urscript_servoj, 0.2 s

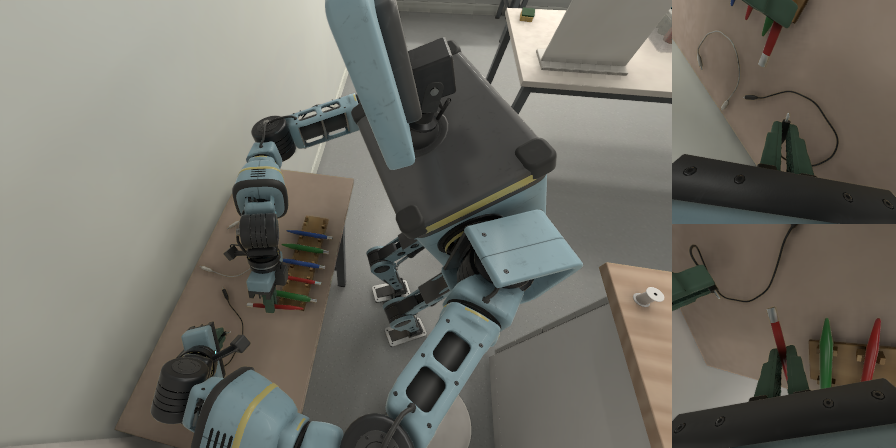R joints 111 5 -82 91 75 -71 -76, 491 135 55, 14 42 -90, -29 -85 -44, 9. L joints 119 41 -93 75 121 -68 27, 614 179 59, 0 -58 -82, 0 82 -58, 8. Torso joints 357. Base. Camera 367 399 750, -10 -54 -84, -97 23 -4
servoj([1.9432, 0.0929, -1.4346, 1.5889, 1.3062, -1.2458, -1.3311]) # right
rq_move(235) # right
servoj([2.0780, 0.7161, -1.6173, 1.3158, 2.1070, -1.1787, 0.4697]) # left
rq_move(237) # left
set_torso([0.357])
set_base([0.000, 0.000, 0.0000])

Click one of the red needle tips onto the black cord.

servoj([1.9116, 0.0433, -1.4011, 1.4456, 1.3719, -1.1719, -1.6005]) # right
rq_move(254) # right
servoj([2.0785, 0.7163, -1.6174, 1.3165, 2.1068, -1.1787, 0.4710]) # left
rq_move(254) # left
